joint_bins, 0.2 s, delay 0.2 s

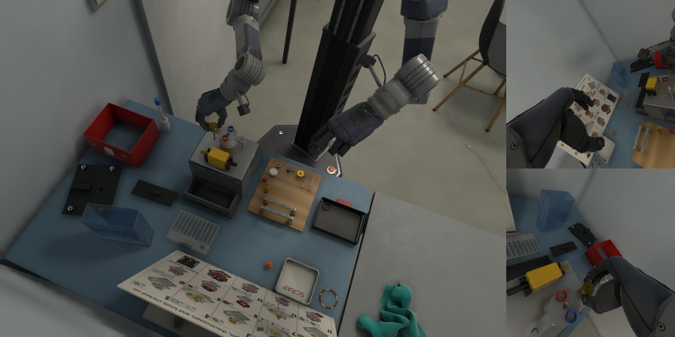R joints 3 28 -49 78 -16 -93 83, 507 -76 224, 0 1 -100, 76 -65 0, 18, tips 15 30 125, 25 62 126, 6 62 125, -10 43 56, -22 42 51. L joints 74 24 -52 119 47 -83 -20, 457 270 414, 25 -9 -97, -91 33 -26, 64, tips 15 -7 125, 24 -86 126, 7 -86 126, -10 -41 66, -21 -39 59. Torso joints 810. Base. Camera 898 404 1068, -38 -30 -88, -67 74 4

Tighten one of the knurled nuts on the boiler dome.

126 129 128 127 129 128 129 12 125 116 130 130 135 130 128 133 130 128 128 128 128 128 128 128 128 128 128 128 128 128 171 128 128 128 128 128 128 128 128 128 128 128 128 128 128 128 128 128 128 128
